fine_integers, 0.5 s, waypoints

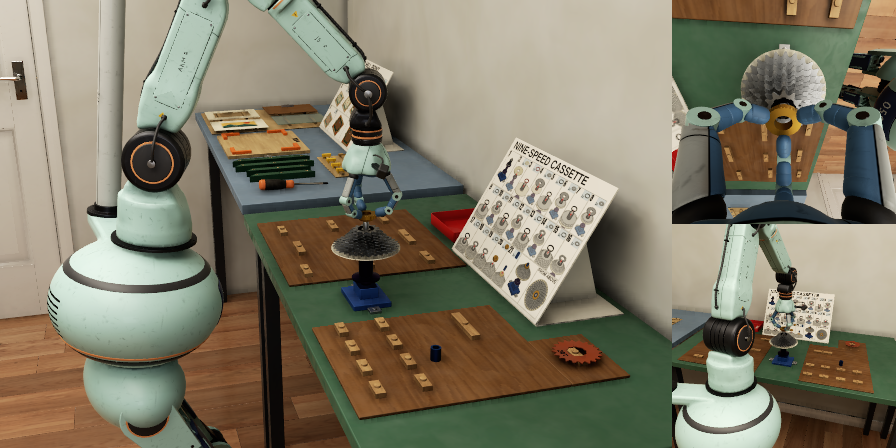R 353 -148 180, -1 1 -100, -79 61 1, 33, tips 0 -26 132, 21 12 133, -21 12 132. Base. Camera -362 -1550 718, 40 86 -33, 91 -42 -1
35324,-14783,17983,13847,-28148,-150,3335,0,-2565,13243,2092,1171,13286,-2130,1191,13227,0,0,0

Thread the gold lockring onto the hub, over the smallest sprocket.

35315,-14722,16433,13810,-28182,-191,1847,0,-2109,13029,1447,824,12965,-1477,799,12865,-2,-2,0
